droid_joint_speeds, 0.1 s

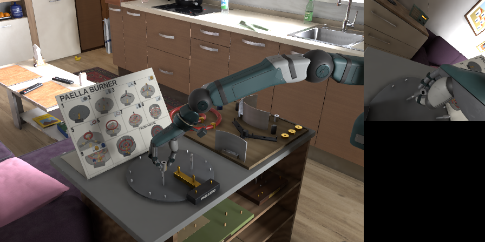R joints -55 73 39 31 0, 497 660 98, 0 0 -100, 57 82 0, 12, tips 16 34 124, 24 60 125, 6 61 125. Torso joints 653. Base. Camera -254 1258 751, 66 -59 -46, -66 -75 1

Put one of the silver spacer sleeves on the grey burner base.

[-0.01, -0.03, 0.11, -0.10, 0.00, 1.00, 0.000, 0.000, 0.000, 0.000, 0.000, 0.000, 0.000, 0.000, 0.000, 0.000, 0.000, 0.000, 0.00]
